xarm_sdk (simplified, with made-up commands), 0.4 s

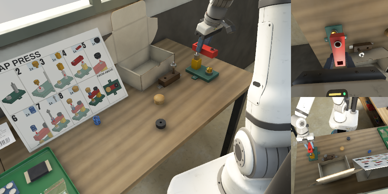R 570 -158 142, 25 8 -97, -30 95 1, 34. Camera -126 335 593, 72 -23 -65, -36 -93 -7
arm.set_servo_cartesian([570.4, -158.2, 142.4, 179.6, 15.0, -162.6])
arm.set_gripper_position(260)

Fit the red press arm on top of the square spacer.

arm.set_servo_cartesian([585.2, -170.6, 137.3, 180.1, 15.1, -160.2])
arm.set_gripper_position(173)
